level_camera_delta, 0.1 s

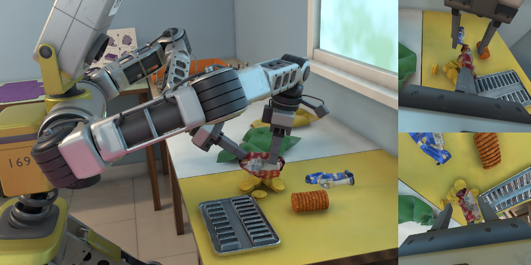R 151 409 920, -21 98 4, -20 0 -98, 60. L 73 410 935, 78 60 -16, -21 0 -98, 0. Base. Camera 514, -3 35 94, 100 7 0

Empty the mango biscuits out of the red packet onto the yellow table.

R500500500500500500510 L500500500500500500503 B500500500
